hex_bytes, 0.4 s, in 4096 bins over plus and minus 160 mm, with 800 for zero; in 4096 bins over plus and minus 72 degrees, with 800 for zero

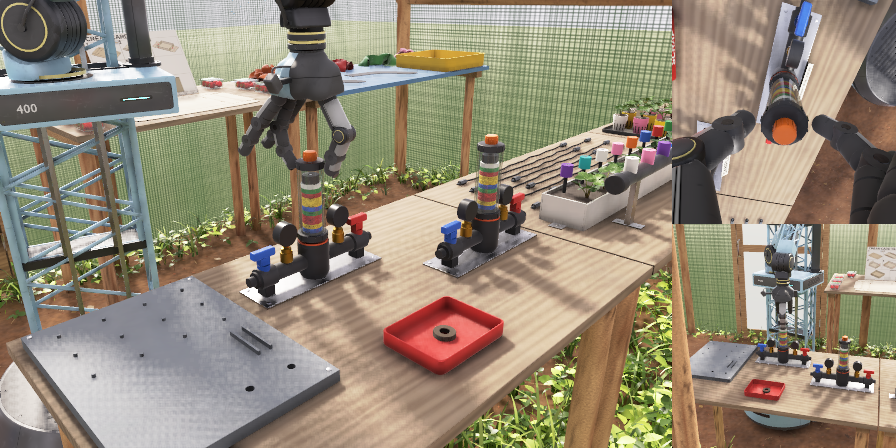R -47 262 937, 0 100 0, -82 0 57, 59, tips 0 -42 176, 30 120 161, 0 40 178, -30 120 161. Camera 459, -1 37 93, 100 2 0

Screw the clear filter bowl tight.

7FA80A8068017F64AB9BF80080080080080D7F48008008008008167EE
